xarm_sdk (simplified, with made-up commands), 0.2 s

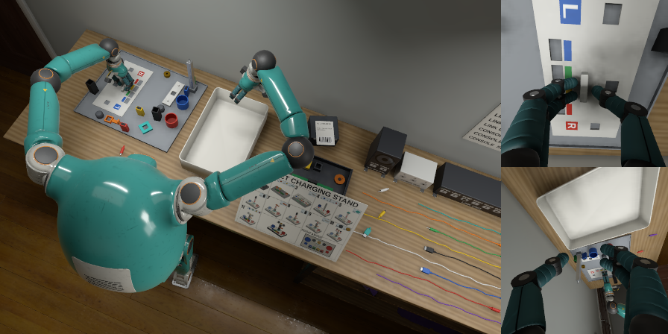R 495 -275 330, 14 29 -95, -89 46 0, 46, tips 0 -32 145, 12 31 147, -12 31 146. L 608 280 37, -1 0 -100, 21 98 0, 20, tips 0 19 145, 12 -18 147, -12 -18 147. Base. Camera -320 -414 1492, 42 4 -91, 21 -98 6
right.set_servo_cartesian([494.7, -274.8, 330.4, 179.7, 18.7, -117.4])
right.set_gripper_position(313)
right.move_thumb(0.0, -32.4, 145.5)
right.move_index(11.5, 31.3, 146.7)
right.move_middle(-11.5, 31.0, 146.1)
left.set_servo_cartesian([608.3, 280.0, 36.9, -179.8, -0.5, 167.9])
left.set_gripper_position(137)
left.move_thumb(0.0, 19.4, 145.2)
left.move_index(11.5, -18.1, 147.0)
left.move_middle(-11.5, -17.9, 146.8)
base.move(0.0, 0.0, 0.0)

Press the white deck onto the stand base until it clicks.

right.set_servo_cartesian([494.7, -274.9, 330.6, 179.7, 18.7, -117.3])
right.set_gripper_position(312)
right.move_thumb(0.0, -32.3, 145.5)
right.move_index(11.5, 31.9, 146.7)
right.move_middle(-11.5, 31.2, 146.1)
left.set_servo_cartesian([608.3, 279.6, 28.5, -179.8, -0.4, 167.9])
left.set_gripper_position(135)
left.move_thumb(0.0, 19.5, 145.2)
left.move_index(11.5, -18.2, 146.9)
left.move_middle(-11.5, -17.2, 146.7)
base.move(-0.1, -0.1, 0.0)
